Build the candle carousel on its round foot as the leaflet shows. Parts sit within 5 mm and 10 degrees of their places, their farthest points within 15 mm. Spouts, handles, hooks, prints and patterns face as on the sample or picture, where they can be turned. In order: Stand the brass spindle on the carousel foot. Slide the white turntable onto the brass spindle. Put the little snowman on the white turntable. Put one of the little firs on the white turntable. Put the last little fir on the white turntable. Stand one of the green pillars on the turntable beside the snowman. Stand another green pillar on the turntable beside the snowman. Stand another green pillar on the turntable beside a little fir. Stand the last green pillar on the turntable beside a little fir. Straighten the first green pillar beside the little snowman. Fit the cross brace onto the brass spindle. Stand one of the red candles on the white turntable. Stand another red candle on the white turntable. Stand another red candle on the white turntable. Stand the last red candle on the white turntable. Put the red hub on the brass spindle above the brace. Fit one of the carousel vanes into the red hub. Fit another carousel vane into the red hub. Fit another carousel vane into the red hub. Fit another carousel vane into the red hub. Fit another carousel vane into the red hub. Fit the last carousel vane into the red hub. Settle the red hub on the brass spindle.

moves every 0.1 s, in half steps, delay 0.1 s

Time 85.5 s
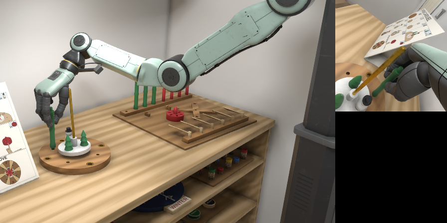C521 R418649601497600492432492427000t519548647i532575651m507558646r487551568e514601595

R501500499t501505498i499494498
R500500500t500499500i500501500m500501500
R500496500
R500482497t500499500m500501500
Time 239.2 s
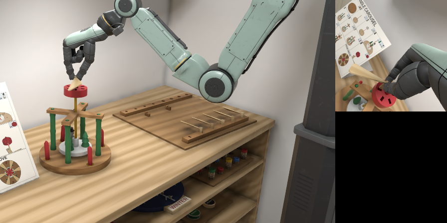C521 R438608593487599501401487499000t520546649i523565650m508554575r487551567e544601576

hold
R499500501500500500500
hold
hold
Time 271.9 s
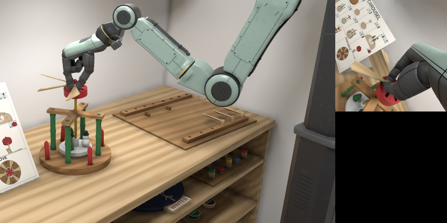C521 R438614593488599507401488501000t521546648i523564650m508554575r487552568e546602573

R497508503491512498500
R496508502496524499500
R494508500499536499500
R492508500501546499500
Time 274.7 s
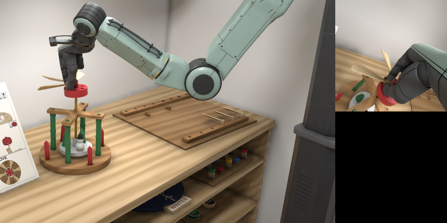C521 R433614595497600510455490589001t520541648i523569650m508554576r487552568e530595564

R499498499t500501500m500499501
R499492499
R500482500i499501500m500500502r500499504
R500468500t500499500m500501505r500498505
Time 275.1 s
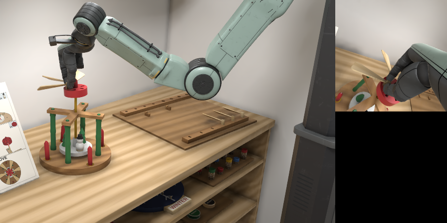C521 R433613595498600510455490589000t520543648i523570650m508553577r487551570e530595564

R500460500m500500505r500498506
R500472500m500500505r500499505
Rr500500504
Rm500500503r500500503
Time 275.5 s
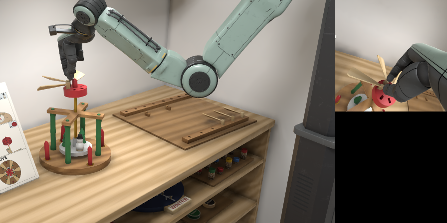C521 R433606595497599510454490588001t520542648i522571650m508554584r487549577e527593564

Rm499500503
R501500501t499497500i499503500
R510492504502506504500t500493500i499507500m500500502
R523488510502512507500t500490500i499509500m500500502
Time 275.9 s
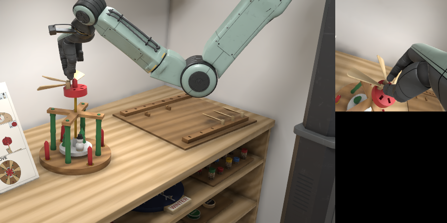C521 R433606596497599510455490589003t520540648i521572650m508554587r487549579e528594564

R545500525505522507500i499507500
R567516539505532507500m500499501
R586530551503534503500m500499501
R598538559503532500500
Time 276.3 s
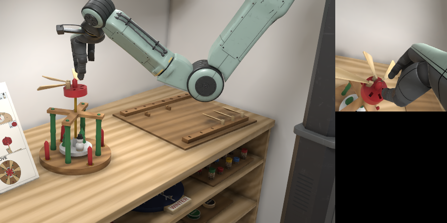C521 R444608602494599513473486595015t520532648i520580650m508553589r487549579e537599565

R605542563504528498500
R605544563503526497500
R605544563503526497500
R603544562501524496500
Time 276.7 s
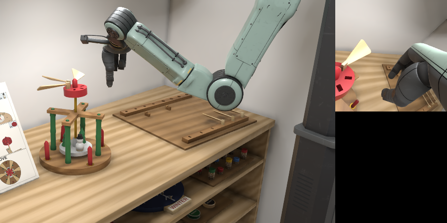C521 R468617616497599516494484599015t520532648i520580650m508553590r487549579e553605567

R603544562501522496500
R605544563501522496500
R605544563501524496500
R603546562501524496500
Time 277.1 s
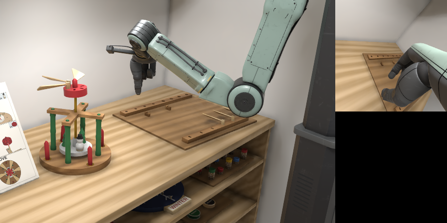C521 R491627630502599516511484598015t520532648i520580650m508553590r487549579e568608567

R602546563501522499500
R602546563501522499500
R603544562501524496500
R603544562501524496500
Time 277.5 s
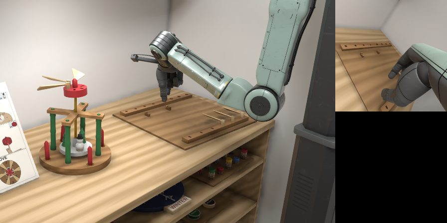C521 R514637644506599515528484595015t520532648i520580650m508553590r487549579e579609565

R602546563501524496500
R602546563501524496500
R603546565501526496500
R603546565500528497500
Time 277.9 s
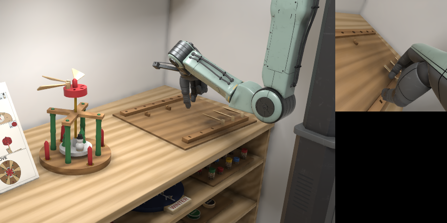C521 R537647658511599513545484588015t520532648i520580650m508553590r487549579e582609563

R602546563500532497500
R599544561501538496500
R580536552501540499500
R558528537501540499500
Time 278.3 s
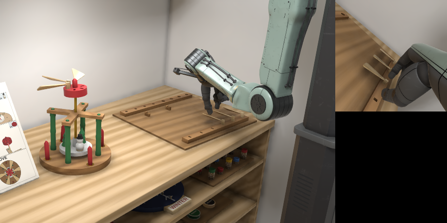C521 R560657671515599508566484573015t520532648i520580650m508553590r487549579e578609569

R532522521501532499500
R515518511501520501500
R504510504
R501502501500502500500
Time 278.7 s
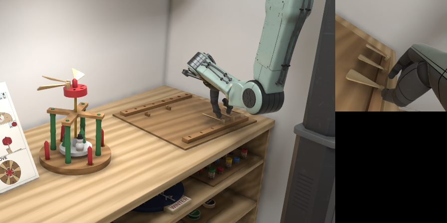C521 R566661675515599505580485558015t520532648i520580650m508553590r487549579e576608574

R500500500
hold
hold
hold
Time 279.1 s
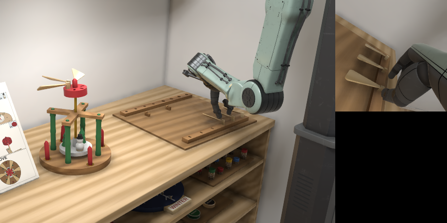C521 R566661675515599505580485558015t520532648i520580650m508553590r487549579e576608575

R500506500t500502500i500498500
R501516499t500504500i500496500
R501524499
R501526499t499503500i500496500
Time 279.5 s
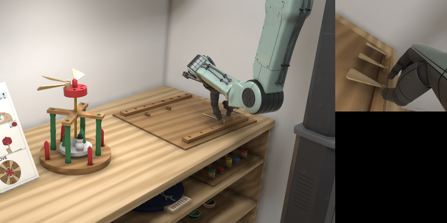C521 R566665675515599505580485558011t520535648i521577650m508553589r487549579e576608575

R500520500t500503500i501496500
R500516500
Rt500503500i500496500
Ri500496500
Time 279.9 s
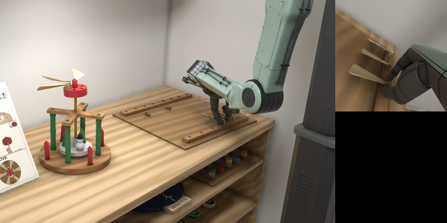C521 R566668675515599505580485558005t520538648i521573650m508553589r487549579e576608575

R500500500t500503500i500496500
Rt500503500i501496500
Rt500503500i501496500
Rt500503500i501496500
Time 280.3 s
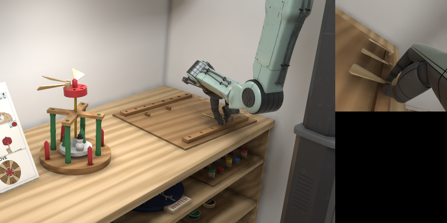C521 R566668675515599505580485558000t520541648i522568650m508553589r487549579e576608575

Rt500503500i500496500
R500498500t500503500i500496500
R500490500t500502500i500497499
R500480500t501508497i502492496m500500497r500500498
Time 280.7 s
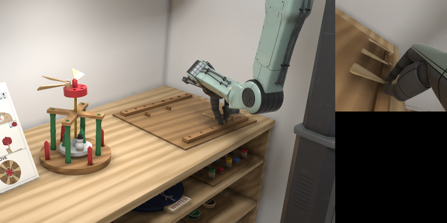C521 R566667675515599505580485558000t520543649i522565651m508553589r487549579e576608575

R500468500t501514495i502487494m500500496r500500496
R500462500t501515494i502486494
R501476499t501514495m500500496r500500496
Rm500500496r500500497
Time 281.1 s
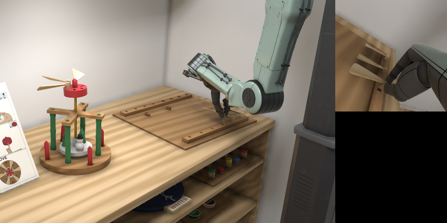C521 R566661675515599505580485558000t519545648i522564649m508553585r487549575e576608574

R500500500m500500496r500500497
Rm500500496r500501497
R499498501500498500500
R496492499500492500500m500500497r500501497
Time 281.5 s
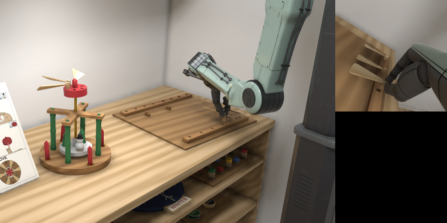C521 R566661675515599505580485559000t519545648i522564649m508553580r487550571e576608574

R491482495499482501500m500500497r500501497
R475468488496468502500
R457454482493458502500m500501498r500501498
R436440472494452503500
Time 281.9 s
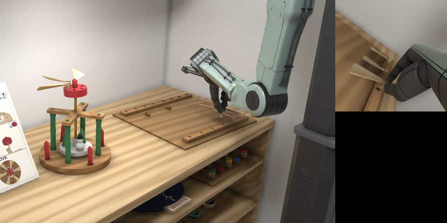C521 R561654672513599505564487575000t519545648i522564649m508553577r487551568e579609569

R419430464494448503500
R409428457494450503500
R406430455494454503500
R404432453496456504500
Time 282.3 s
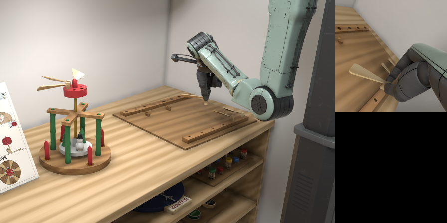C521 R541638663509599506532491594000t519545648i522564649m508554576r487551567e581609565

R401434451496456504500
R401438448494456503500
R400442447494458503500
R397448441495458506500
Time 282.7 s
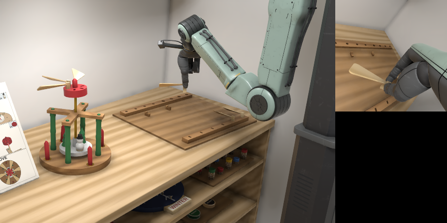C521 R519624652506600507499493600000t519545648i522564649m508554576r487551567e577609567

R397452438496458504500
R398458437494460503500
R396462433494460503500
R398468431496458504500
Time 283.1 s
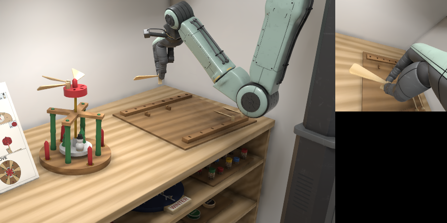C521 R497614637502600506468495595000t519545648i522564649m508554576r487551567e569608571

R396472430496458504500
R396476427496458504500
R397478425496458504500
R397482423496456504500
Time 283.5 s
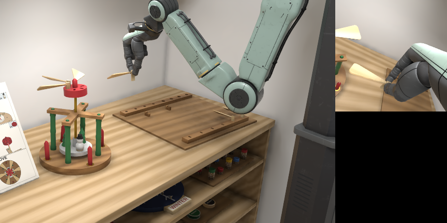C521 R474608621498600504440496580000t519545648i522564649m508554576r487551567e559606572

R397486423496454504500
R399488424495452506500
R400490425495450506500
R409494433496448504500
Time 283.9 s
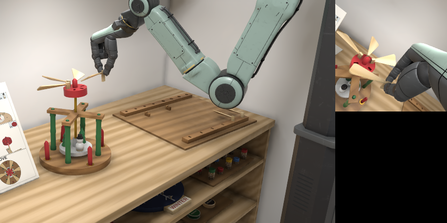C521 R451606604495600501415495552000t519545648i522564649m508554576r487551567e548603573

R422498443496446504500
R444504460497448506500
R465508476499454507500
R481512488500466506500
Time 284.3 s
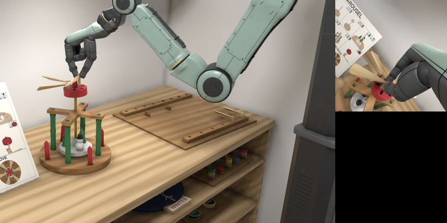C521 R438606594493600499402493516000t519545648i522564649m508554576r487551567e541600575

R490516496500478506500
hold
R500504500499498501500
Rt503514496r500501500
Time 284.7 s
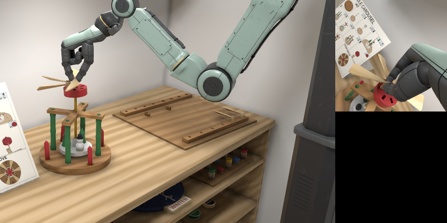C521 R437608593491600498401491506000t519545648i522564649m508554576r487551567e542600576

R500500500
R497500500
R493504499504500493500
R491506498505502486500
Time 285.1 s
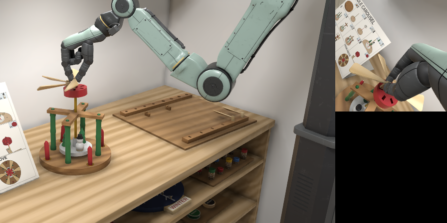C521 R437609593493600499400493506000t520545648i522564649m508554576r487552567e541600576

R494504497504502490500
hold
R500504500
R501506501
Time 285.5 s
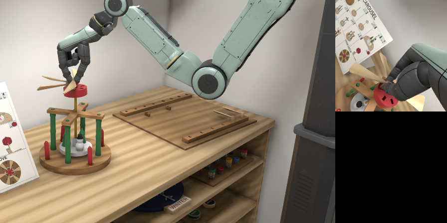C521 R436610593497600501400497506000t520545648i522564649m508554576r487552567e538598576

R501506501
hold
hold
R500504500
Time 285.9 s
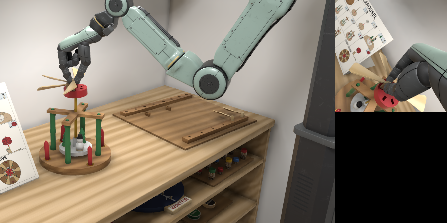C521 R436610593497600501400497506000t520545648i522564649m508554576r487552567e538599576

hold
hold
R500498500
R497492500
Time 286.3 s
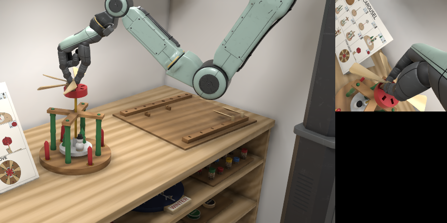C521 R436610593497600501400497506000t520545648i522564649m508554576r487552567e538599576

R497492500
hold
hold
hold
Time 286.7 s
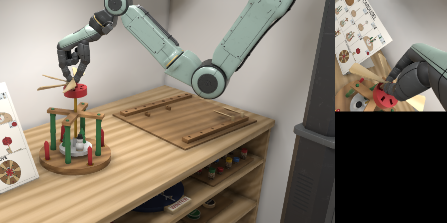C521 R436609593497600501400497506000t520545648i522564649m508554576r487552567e538598576

R503502497506498500500
R501506496511498499500
R501504496508498500500
R501500499
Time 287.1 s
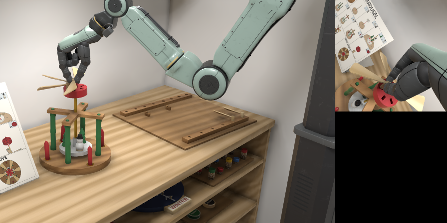C521 R436610593497600506400497505000t520545648i522564649m508554576r487552567e538599574

R501504501
R500508503
hold
hold
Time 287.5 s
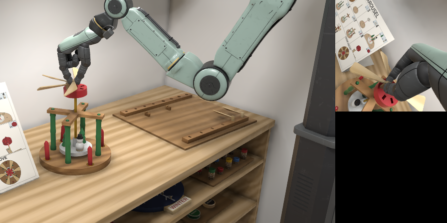C521 R436611593497600506400497505000t520545648i522564649m508554576r487552567e539599574

hold
R500502500
hold
R500502500
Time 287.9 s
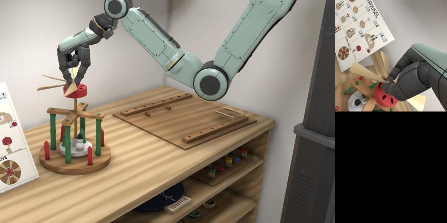C521 R436611593497600506400497505000t520545648i522564649m508554576r487552567e539599574

hold
hold
R503506500500500506500t503521492i504480492
R506510500502500510500t503523490i504478490
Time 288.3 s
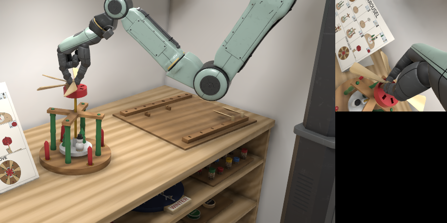C521 R436611593496600506400495505000t520545648i525564650m508554576r487552567e540600574

R506514500500500508500t502524490i502477489
R503520500500500503500t502523491i499477489
R499524501i502476489
R497526503t506523491
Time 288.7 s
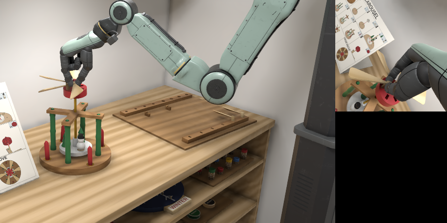C521 R437614593492599507400492505000t518546647i522564650m508554576r487552567e544601573

R500522503
R501518501
hold
R500516503499500499500
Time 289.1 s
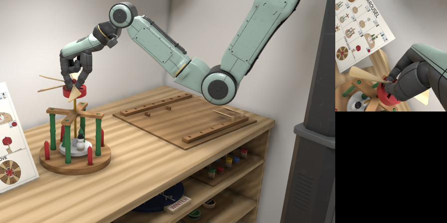C521 R437615593491599507401491505000t518546647i522564650m508554576r487552567e544601573

R499512504493500499500
R499508504489502498500
R499508504491512498500
R499508501496522499500
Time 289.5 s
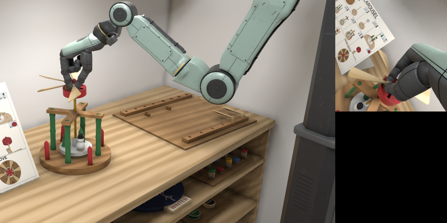C521 R437614593492600501401492509000t518546647i522564650m508554576r487552567e544601574

R496508499499532499500
R492508500501542499500
R490508502501552499500
R489508503500556500500
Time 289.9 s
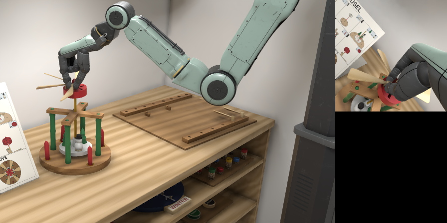C521 R435614593493600503408492539000t518546647i522564650m508554576r487552567e543601570

R489508506500558500500t508523491
R492508506501558499500
R492508506501554499500
R493508507501548499500
